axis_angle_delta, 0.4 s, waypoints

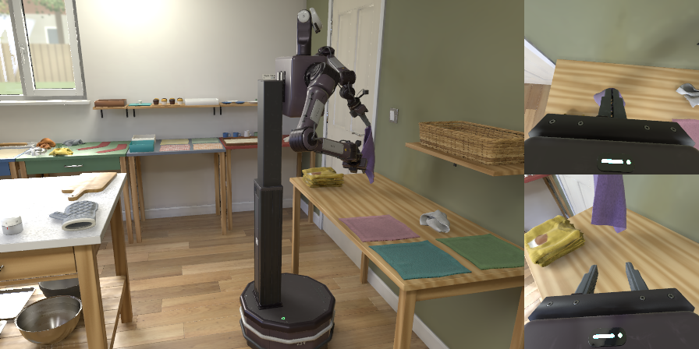R 340 -57 170, 51 64 -57, 78 -63 0, 50. L 465 110 381, 61 -1 -79, -2 -100 0, 1. Base. Camera -556 -1789 676, 22 94 -27, 97 -23 0

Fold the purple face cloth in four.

right rotation: -0.38 -0.84 0.40 0.2
left position: 0.0 0.0 0.0; rotation: 0.52 -0.14 -0.84 0.1; gripper: 0.0
base: 0.0 0.0 0.0
